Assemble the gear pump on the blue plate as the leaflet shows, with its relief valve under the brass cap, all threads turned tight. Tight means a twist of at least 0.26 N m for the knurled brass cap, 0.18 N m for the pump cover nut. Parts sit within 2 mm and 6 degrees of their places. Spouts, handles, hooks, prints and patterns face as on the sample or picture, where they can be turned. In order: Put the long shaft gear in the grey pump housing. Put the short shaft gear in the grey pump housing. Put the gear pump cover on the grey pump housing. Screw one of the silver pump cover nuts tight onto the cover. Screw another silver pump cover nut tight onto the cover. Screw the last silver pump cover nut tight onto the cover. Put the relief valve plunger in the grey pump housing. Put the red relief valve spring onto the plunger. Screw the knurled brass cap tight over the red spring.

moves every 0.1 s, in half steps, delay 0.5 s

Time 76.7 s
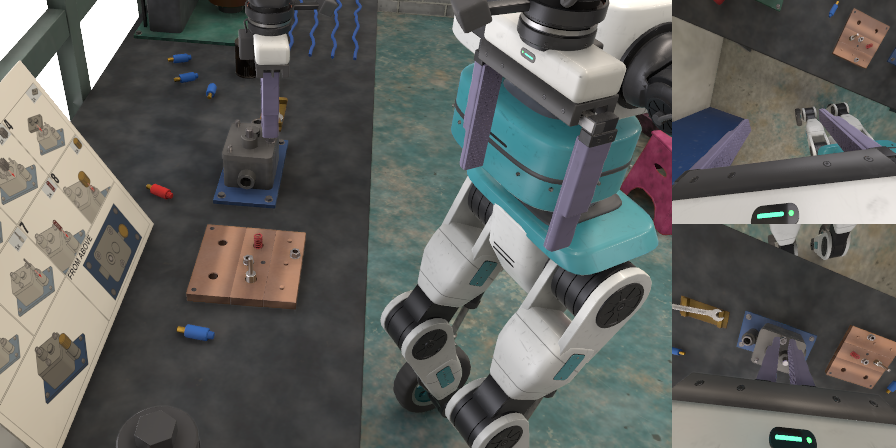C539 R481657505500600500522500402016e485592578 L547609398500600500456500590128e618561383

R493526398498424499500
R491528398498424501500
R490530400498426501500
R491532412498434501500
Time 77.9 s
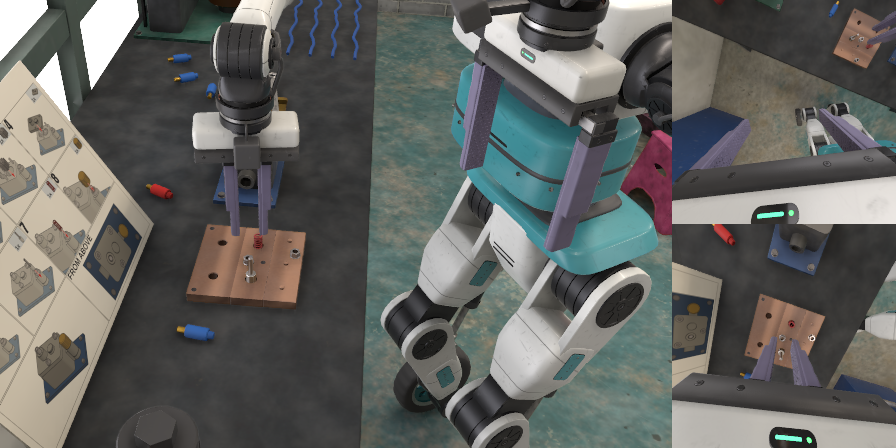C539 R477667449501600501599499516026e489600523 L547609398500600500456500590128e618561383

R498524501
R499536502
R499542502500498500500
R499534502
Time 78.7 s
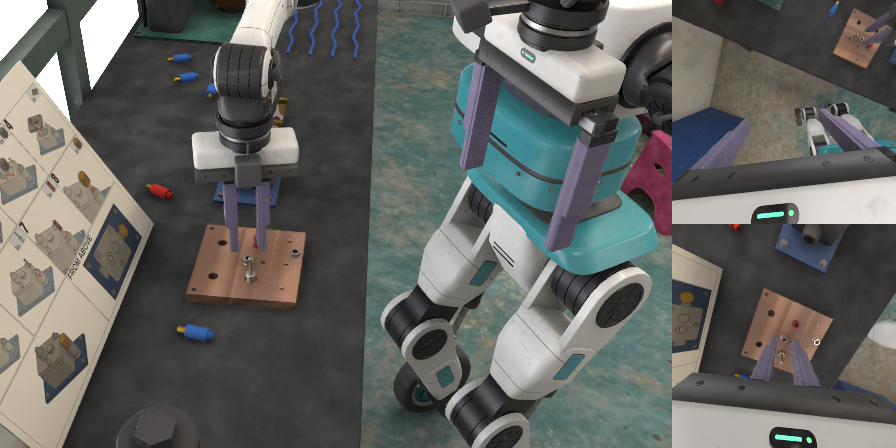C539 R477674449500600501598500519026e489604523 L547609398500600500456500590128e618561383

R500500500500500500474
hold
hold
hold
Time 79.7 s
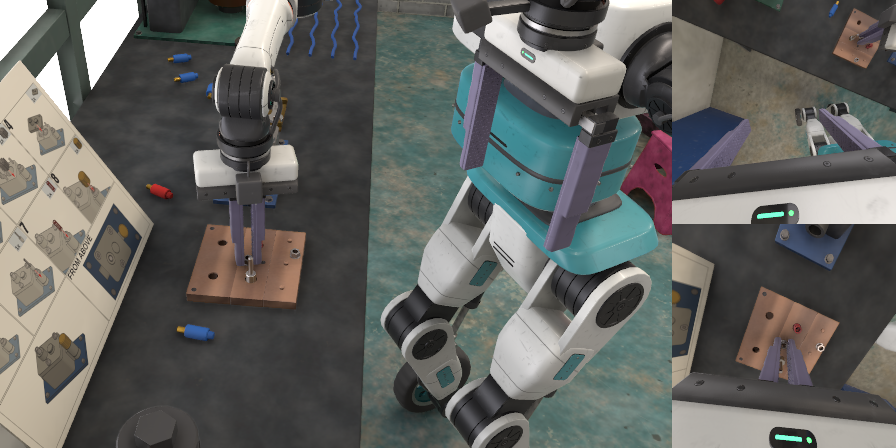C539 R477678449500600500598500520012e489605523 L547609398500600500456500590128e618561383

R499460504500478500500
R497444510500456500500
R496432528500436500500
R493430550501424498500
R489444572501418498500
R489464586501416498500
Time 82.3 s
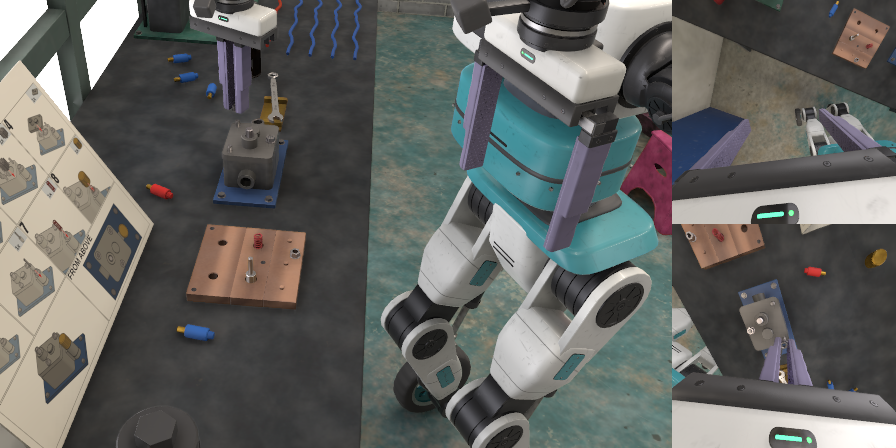C539 R466656517500600500413500549012e488599588 L547609398500600500456500590128e618561383

R500518500
R500514500
R500512500
R500510500
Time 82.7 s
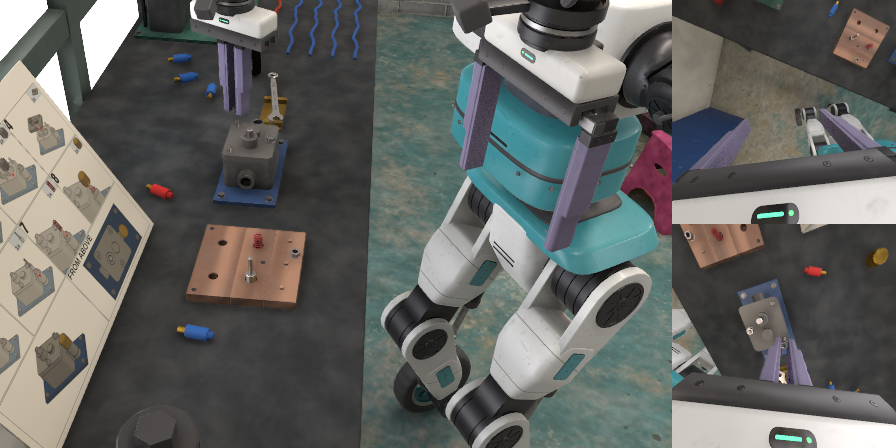C539 R467658517500600500413500549012e488600588 L547609398500600500456500590128e618561383

hold
hold
hold
R500506500500548500500
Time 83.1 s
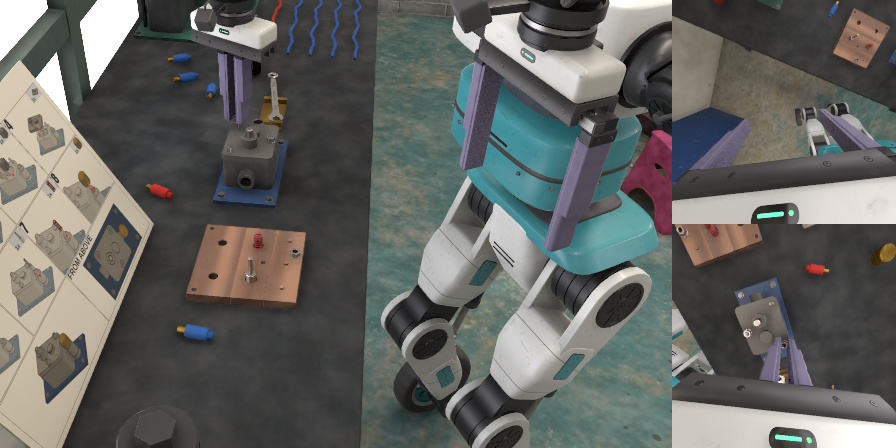C539 R467662517500600500413500549012e488602589 L547609398500600500456500590128e618561383

R500506500500594500500
R500504500500610500500e501496502
R500504500500612500500
R500504500500612500500
R500504500500612500500
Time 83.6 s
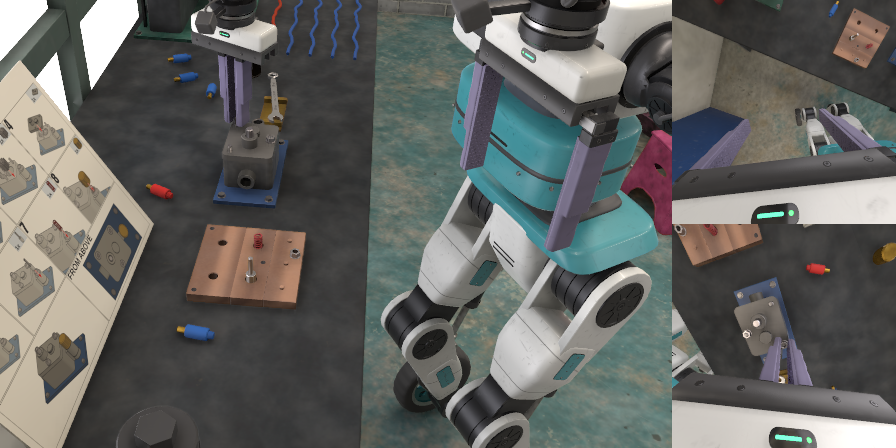C539 R467663517500600500415500553012e488602589 L547609398500600500456500590128e618561383

R501504498500612500500e501496502
R501504498500612500500
R501504498500612500500
R501504498500612500500
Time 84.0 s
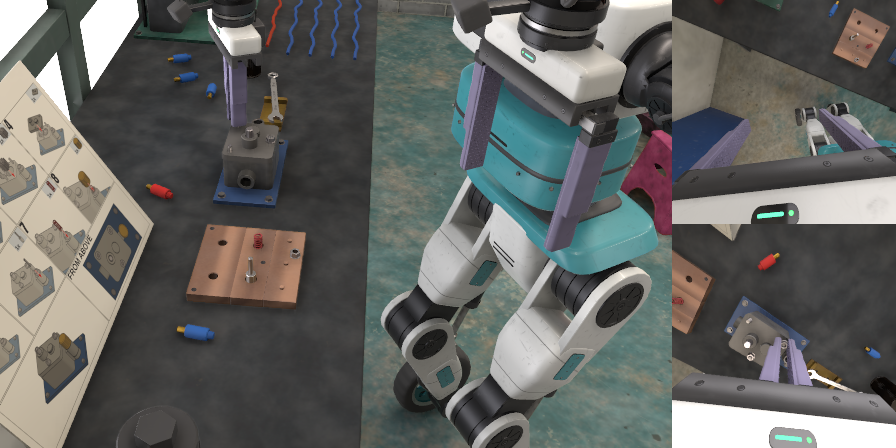C539 R467663517500600500482500598012e488601589 L547609398500600500456500590128e618561383

R501504498500612500500
R501504498500612500500e500496500
R501504496500612500500
R499504496500612500500
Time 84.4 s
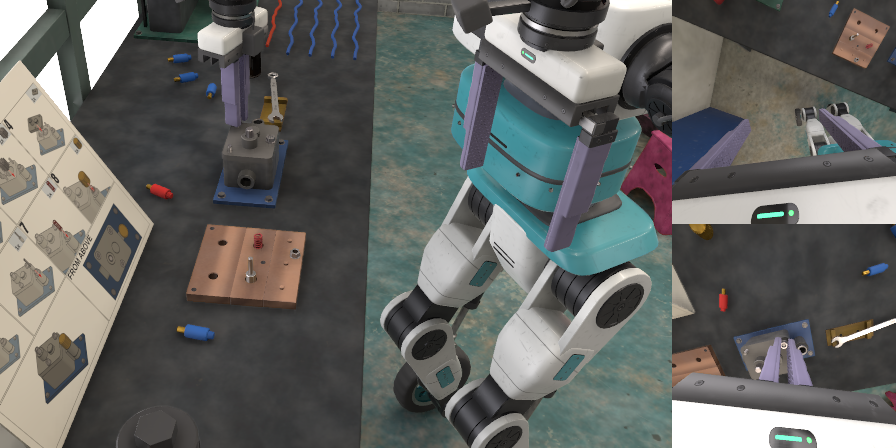C539 R467663517500600500562500579012e488601589 L547609398500600500456500590128e618562383

R499504498500610500500
R499502498500612500500e499494496
R499502498500612500500
R499502498500612500500
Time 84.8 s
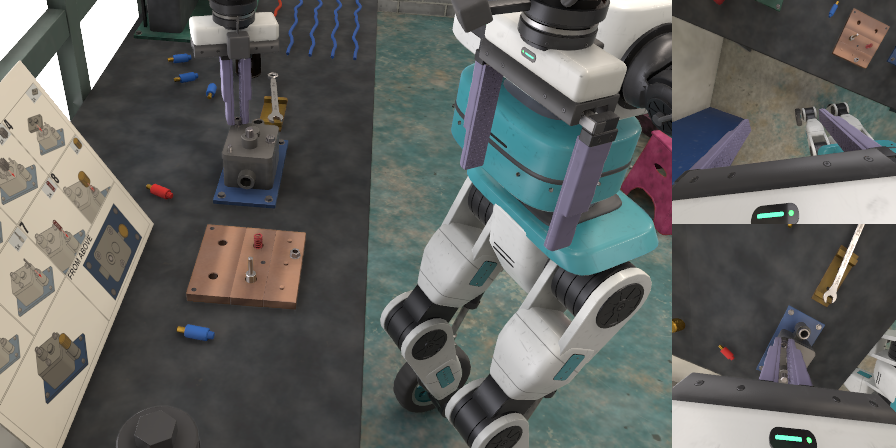C539 R467663518500600500600500506012e489600589 L547609398500600500456500590128e618561383

R499502498500612500500
R497502497500612500500
R497502497500612500500e500494500
R496502499500612500500
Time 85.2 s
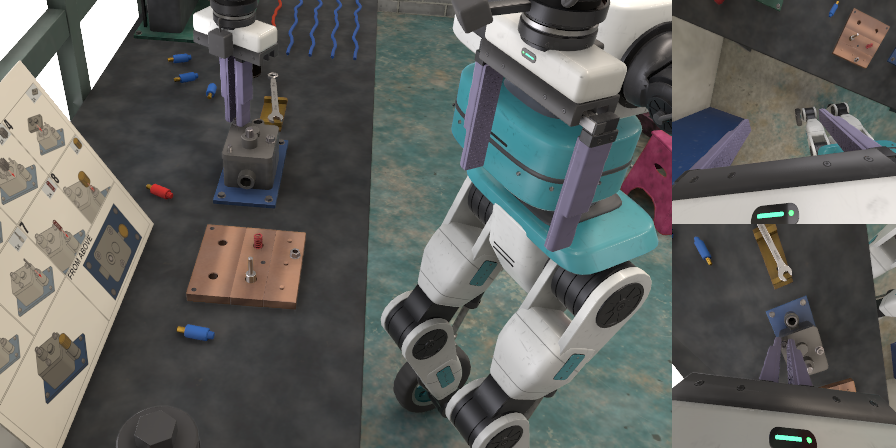C539 R467663517500600500570500429012e489600589 L547609398500600500456500590128e618562383

R498502499500612500500
R498502499500612500500
R498502499500612500500
R498502499500604500500
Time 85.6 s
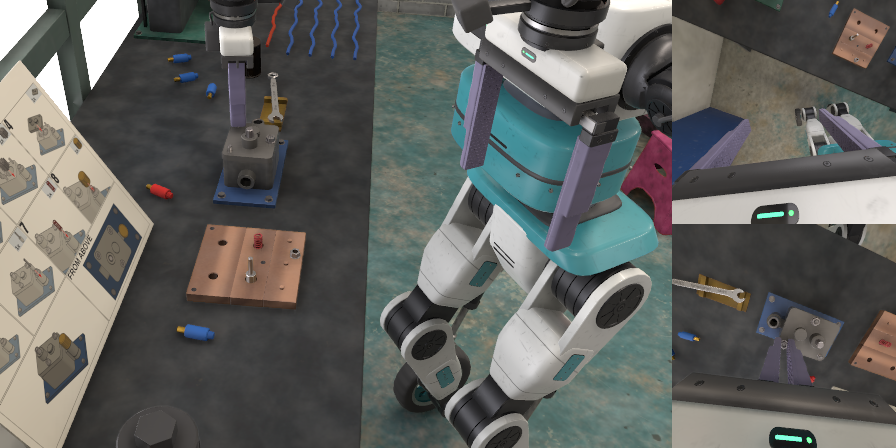C539 R467663517500600500494500400012e489600589 L547609398500600500456500590128e618562383

R498502499500564500500e500496500
R498502499500522500500
hold
hold
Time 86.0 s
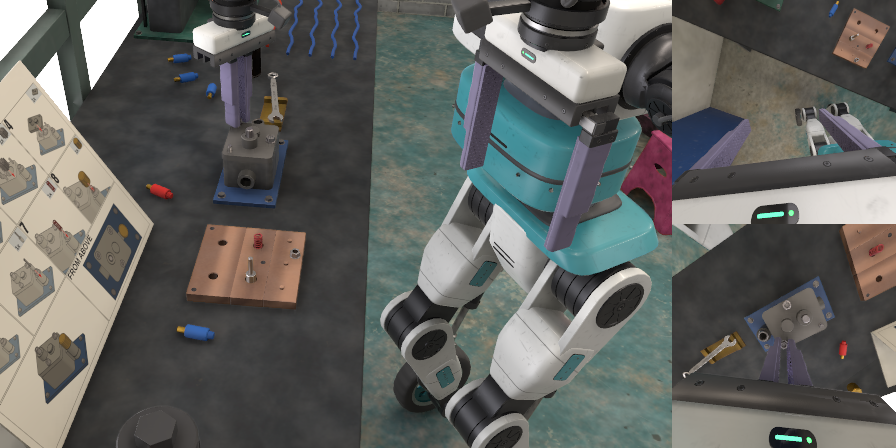C539 R467663517500600500421500439012e488600589 L547609398500600500456500590128e618562383

R498502499500500500510
R498502499500500500507
hold
hold
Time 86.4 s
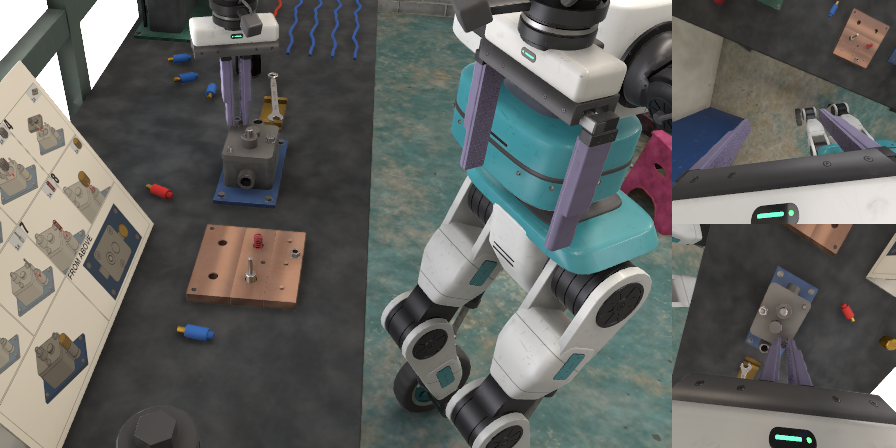C539 R467663517500600500403500474012e488599589 L547609398500600500456500590128e618561383

R502498501500492500500
R502492501500452500500
R500486500500412500500
R500490500500396500500
R500496500500394500500e501496502
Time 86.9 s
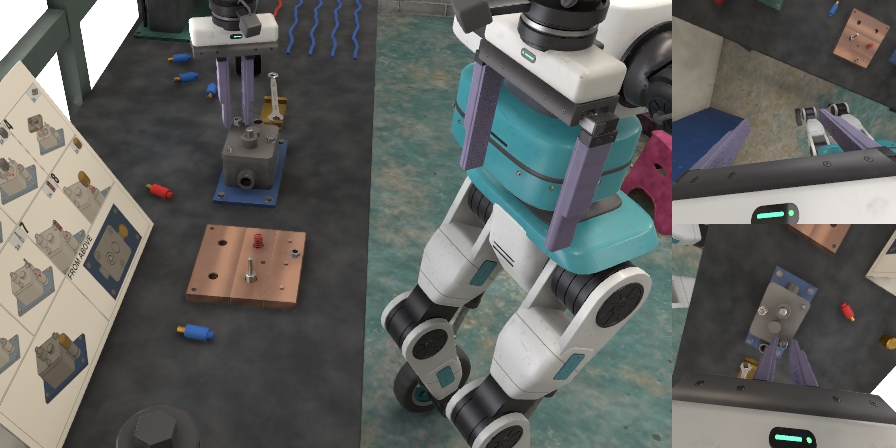C539 R467663517500600500403500475022e488599589 L547609398500600500456500590128e618561383

R500500500499392502500
R500500500499392502500
R500500500500394500500
R500500500500394500500
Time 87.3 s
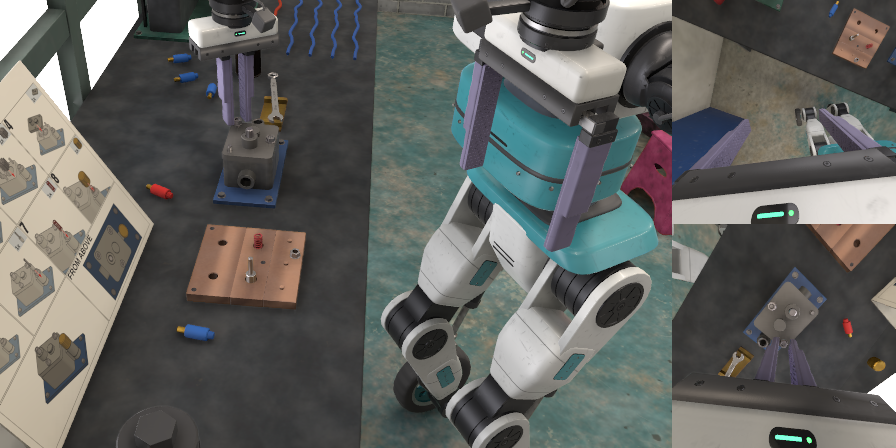C539 R467661517500600500424500435019e488599589 L547609398500600500456500590128e618561383

R500500500500392500500
R500500500500394500500e500498500
R500500500500394500500
R500500500500392500500
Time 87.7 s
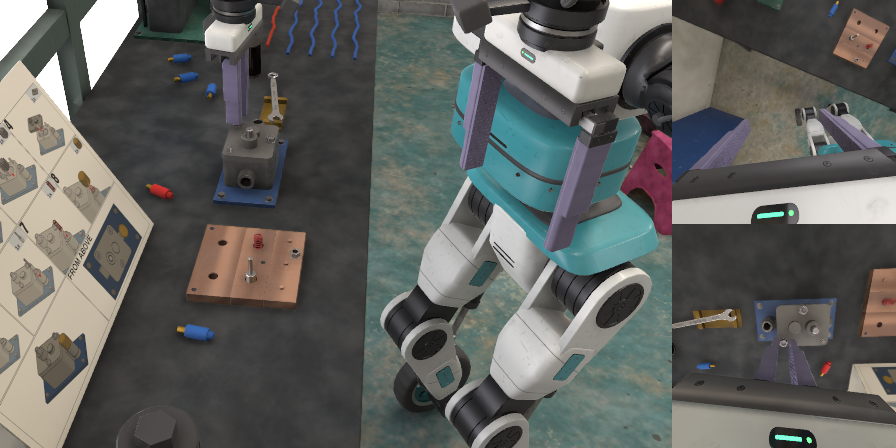C539 R467661517500600500496500400019e489599589 L547609398500600500456500590128e618562383

R500502500500394500500
R500500500500394500500
R500500500500394500500e499496496
R500500500500394500500
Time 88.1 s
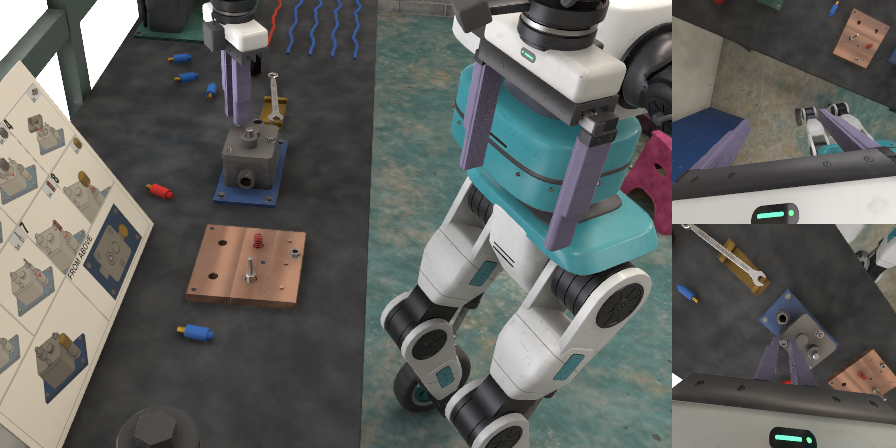C539 R467661517500600500570500429019e488600589 L547609398500600500456500590128e618561383

R500500500500392500500
R500500500500392500500
R500500500500394500500
R500500500502394501500e499498498
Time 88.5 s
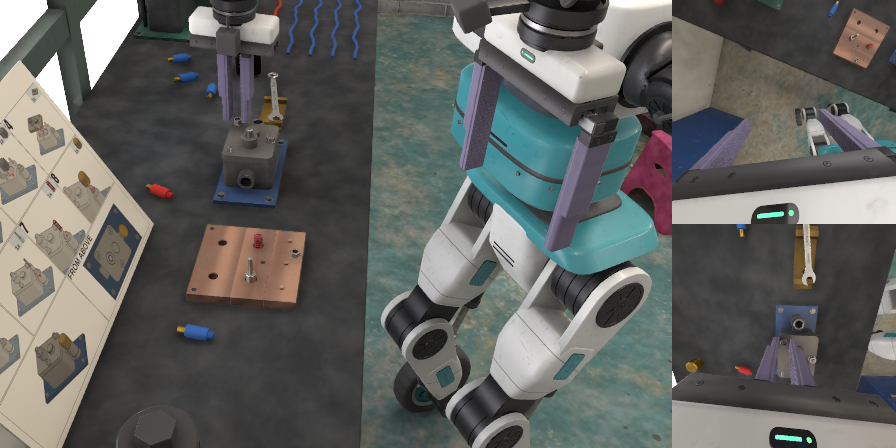C539 R467661517500600500600500503019e488600589 L547609398500600500456500590128e618562383

R500500500502394501500
R500500500500394500500
R500502500500392500500
R500502500500394500500
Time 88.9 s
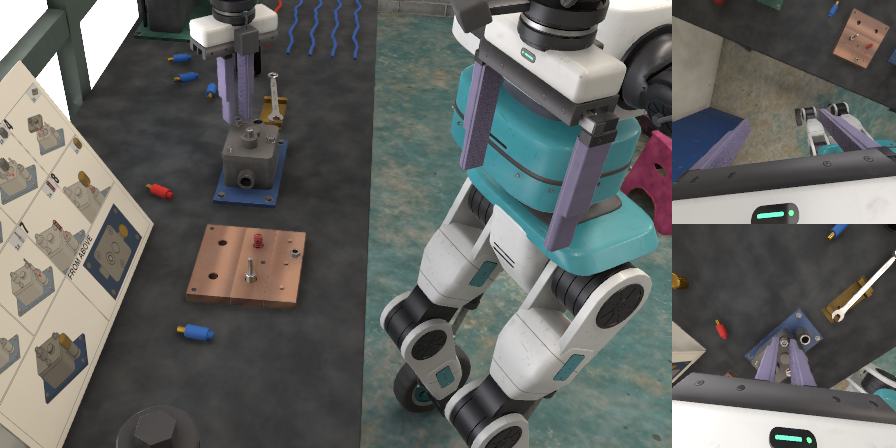C539 R467661517500600500566500575019e488601589 L547609398500600500456500590128e618562383

R500508500500404500500e501498502
R500512500500420500481
R500508500500452500500
R500504500
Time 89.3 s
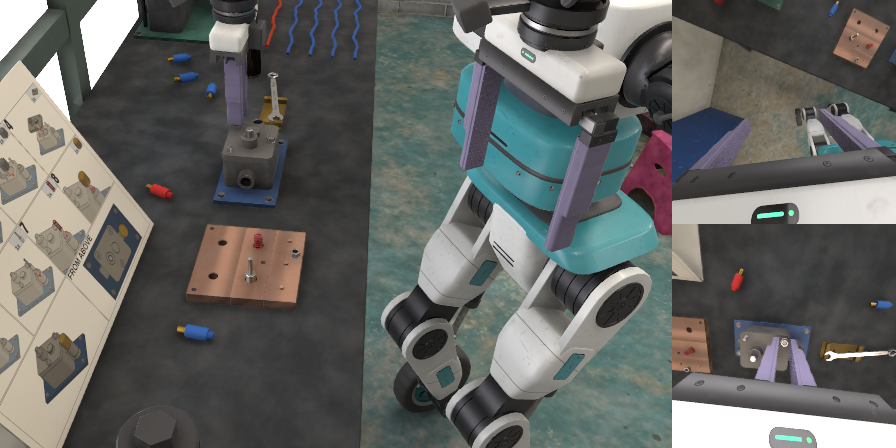C539 R467661517500600500491500600019e488601589 L547609398500600500456500590128e618561383

R501502498500498500500
R501502498500508500500
R500502500500548500500
R500502500500592500500
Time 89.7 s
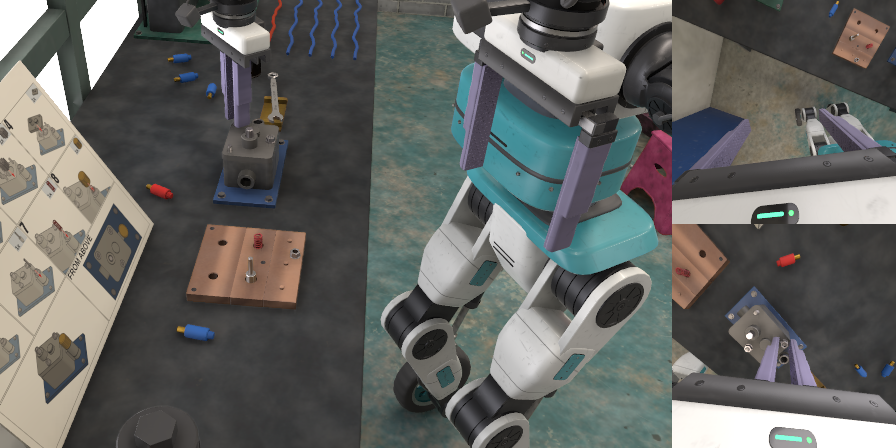C539 R467663517500600500431500573019e488602589 L547609398500600500456500590128e618561383

R501502498500612500500
R501502498500616500500
R501502498500614500500e501494502
R501502498500614500500
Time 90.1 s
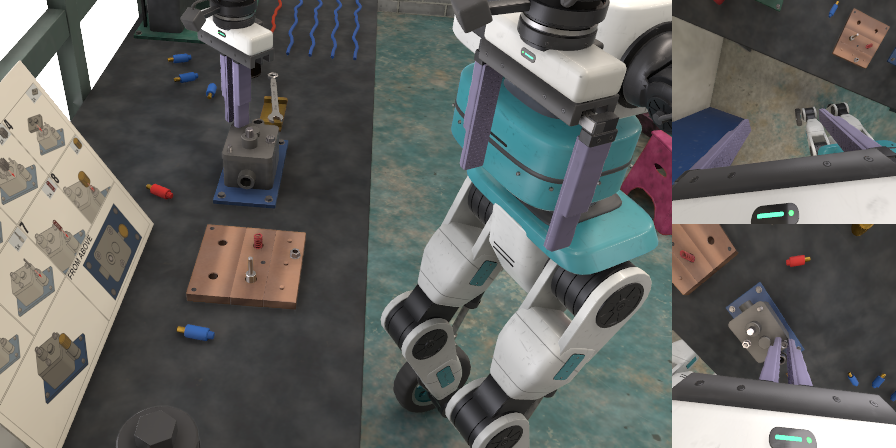C539 R467663517500600500435500576012e488602589 L547609398500600500456500590128e618561383

R501502498500614500500
R501502498500614500500
R501502498500614500500
R501502498500614500500e500498500
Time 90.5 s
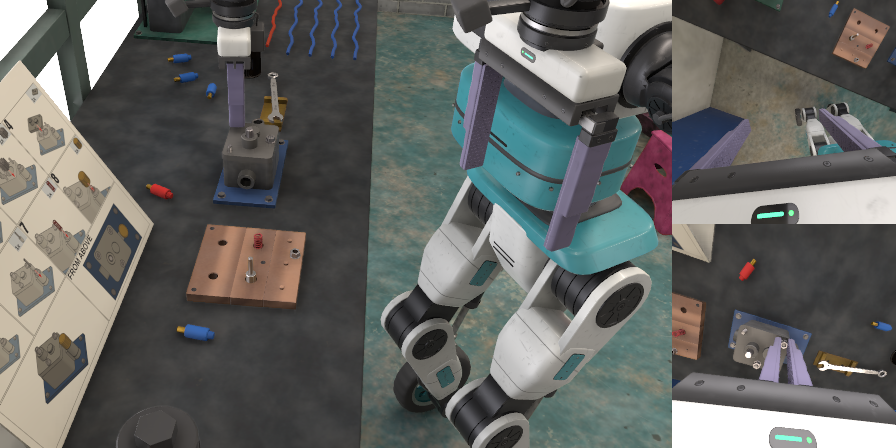C539 R467663517500600500512500599012e488601589 L547609398500600500456500590128e618561383

R501502498500614500500
R501502498500614500500
R501502498500614500500
R499502498500614500500e501494502
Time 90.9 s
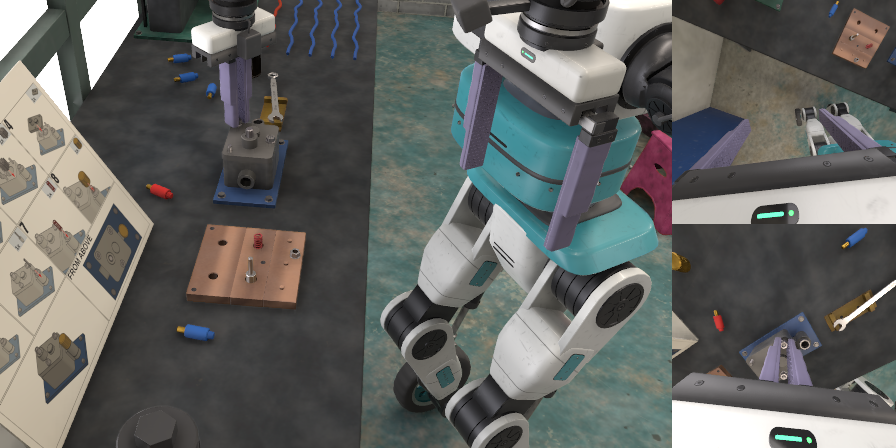C539 R467663517500600500584500555012e488602589 L547609398500600500456500590128e618562383

R499502498500614500500
R499502498500616500500
R499502498500616500500
R499502498500614500500
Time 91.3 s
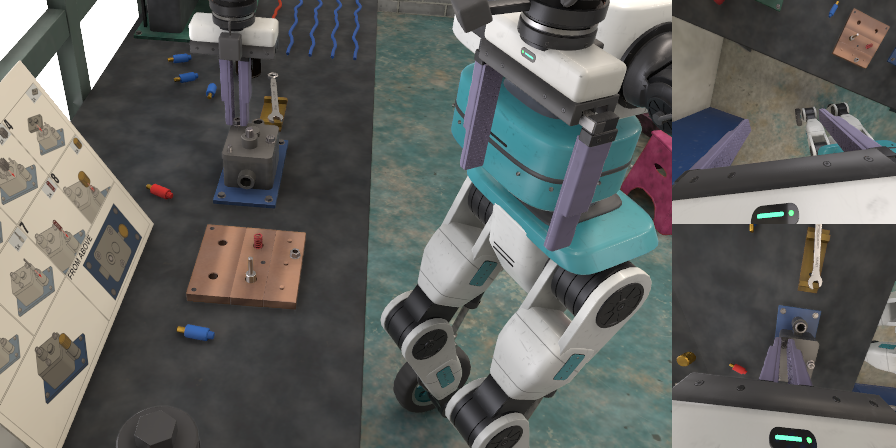C539 R467663517500600500596500471012e488601589 L547609398500600500456500590128e618561383

R499502498500614500500e500496500
R499502498500614500500
R499502498500614500500
R499502498500614500500
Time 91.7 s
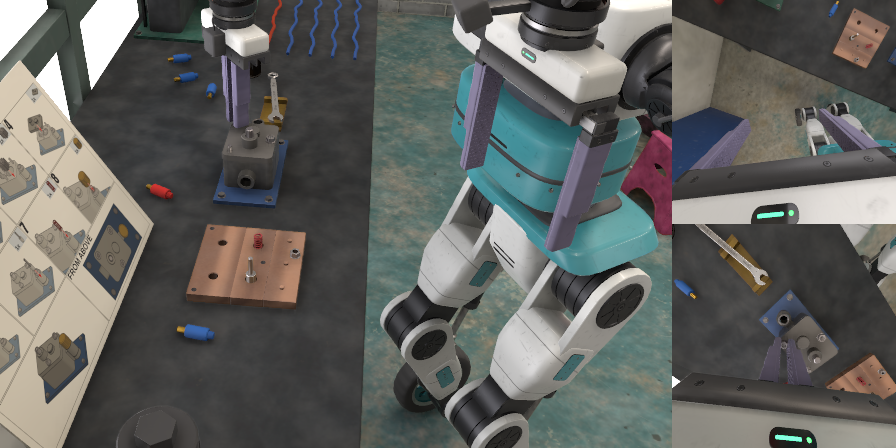C539 R467663517500600500539500408012e488601589 L547609398500600500456500590128e618562383

R498502499500614500500e501494502
R498502499500606500500
R498502499500566500500
R500502500500522500500
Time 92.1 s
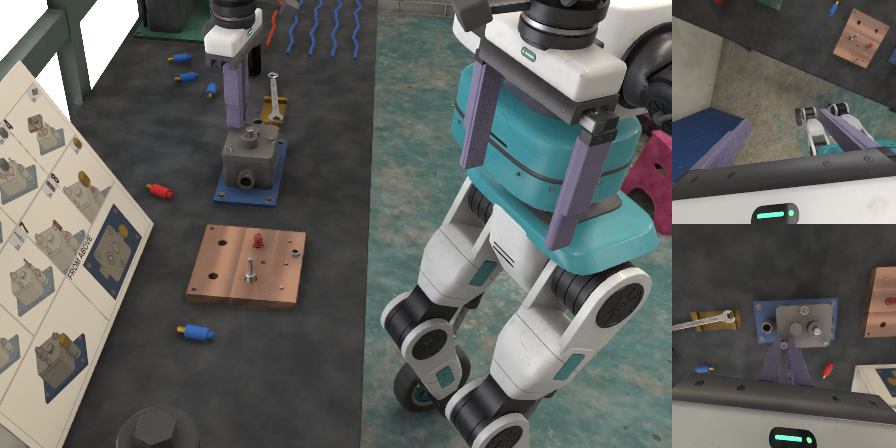C539 R467663517500600500455500411012e488600589 L547609398500600500456500590128e618561383

R500502500500504500500
hold
hold
R500502500500500500510
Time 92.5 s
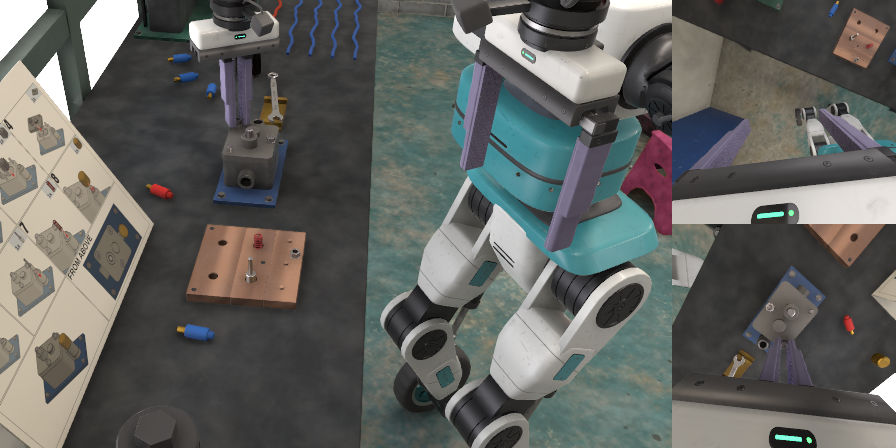C539 R467663517500600500405500470012e489600589 L547609398500600500456500590128e618562383

R500502500500500500507
hold
hold
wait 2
R500498500500492500500
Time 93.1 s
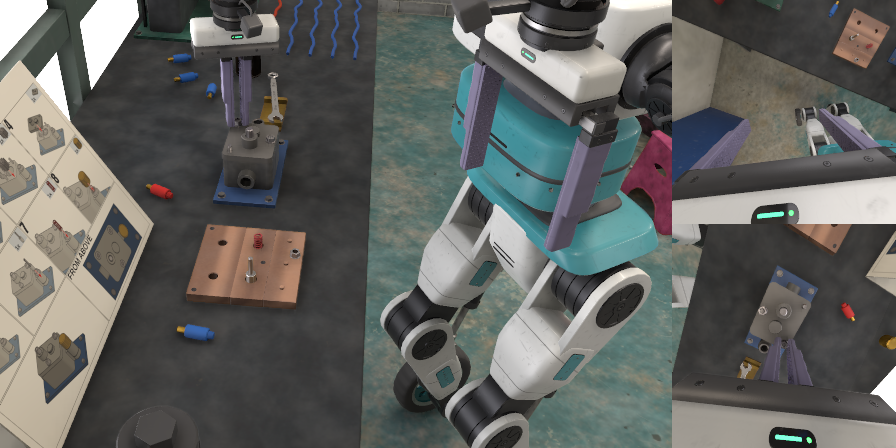C539 R467663517500600500403500475012e489600589 L547609398500600500456500590128e618562383

R500492500500452500500
R500486500500412500500
R500490500500396500500
R500496500500394500500
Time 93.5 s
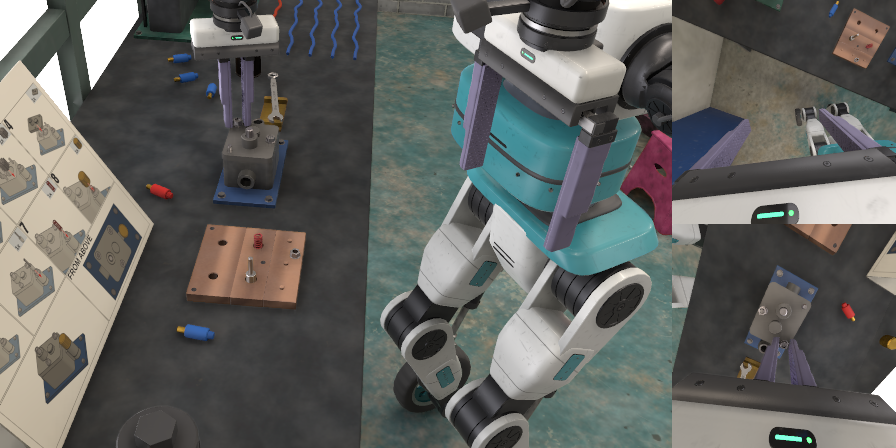C539 R467664517500600500403500475019e489600589 L547609398500600500456500590128e618562383

R498500499500394500500e500496500
R500500500500392500500
R500500500500392500500
R500500500500394500500
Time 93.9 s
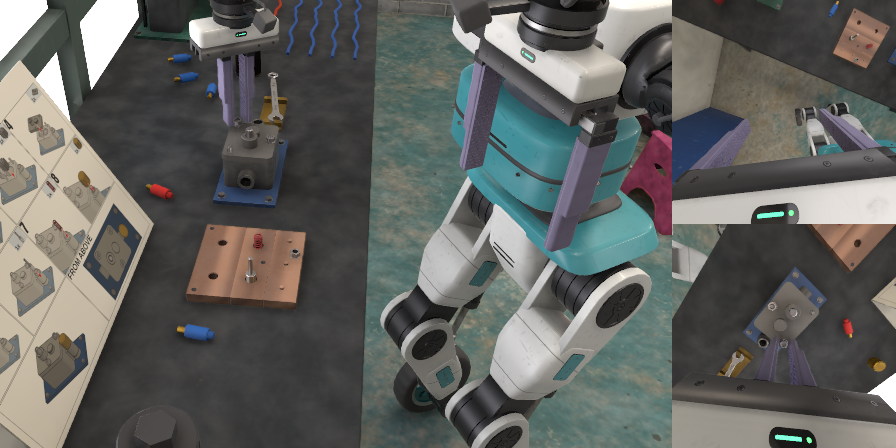C539 R467662517500600500424500435019e489600589 L547609398500600500456500590128e618562383

R500500500500394500500
R500500500499392502500
R500500500500392500500e500500500
R500500500500394500500
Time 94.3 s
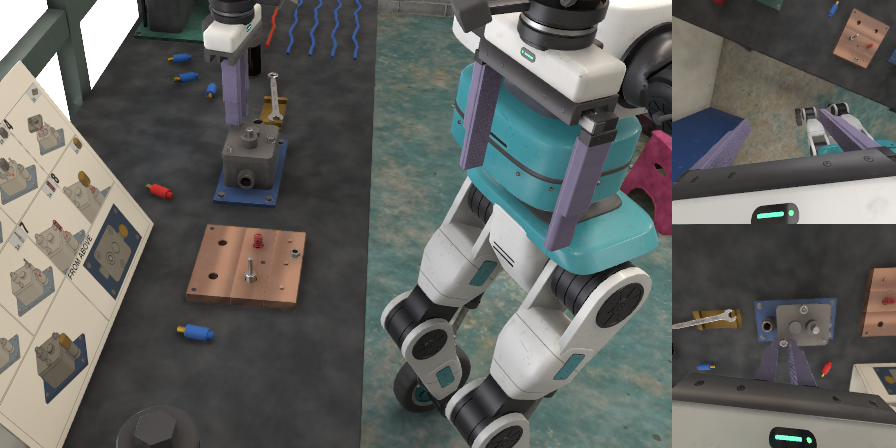C539 R467661517500600500496500400019e488600589 L547609398500600500456500590128e618561383

R500500500500394500500
R500500500500394500500
R500500500500394500500e501496502
R500500500500394500500
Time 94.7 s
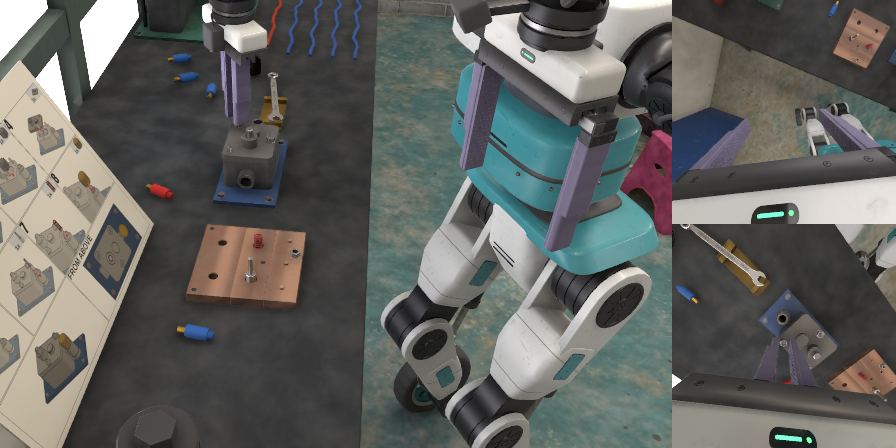C539 R467661517500600500570500429019e488601589 L547609398500600500456500590128e618561383

R500500500500392500500
R500500500500392500500
R500500500500394500500
R500500500500394500500
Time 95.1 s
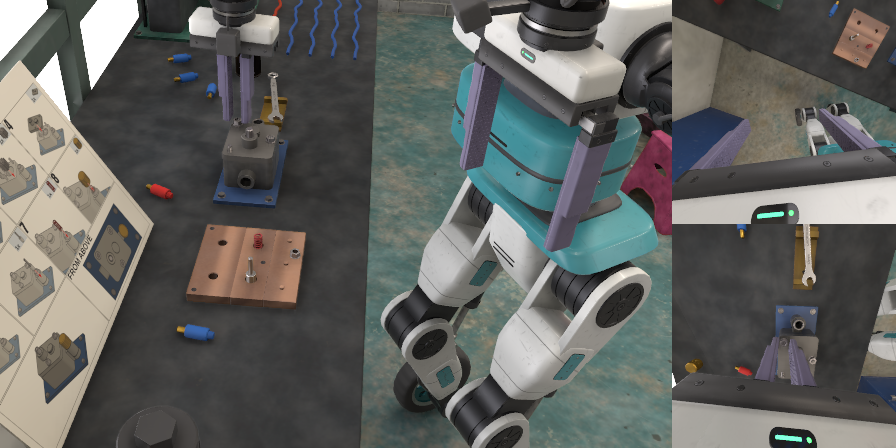C539 R467661517500600500600500502019e488601589 L547609398500600500456500590128e618562383

R500500500500394500500e500498500
R500500500502394501500
R500500500502394501500
R500502500500394500500
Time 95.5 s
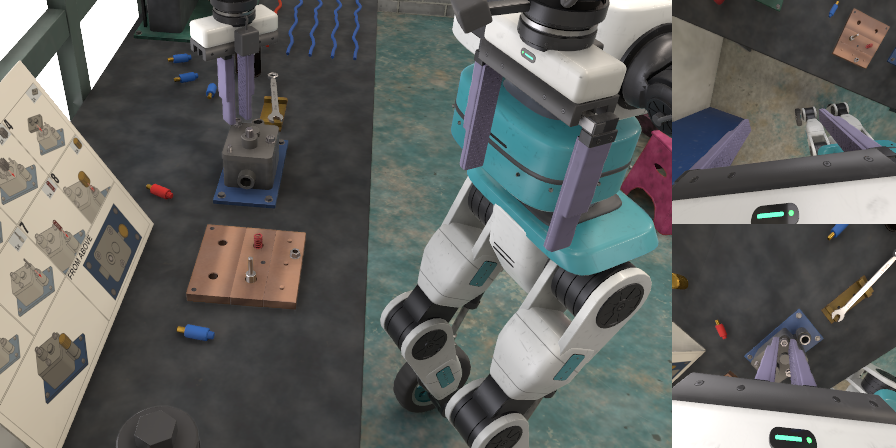C539 R467661517500600500566500575019e488601589 L547609398500600500456500590128e618562383

R500508500500404500500
R500514500500420500481
R500510500500452500500
R500504500500484500500e502494501
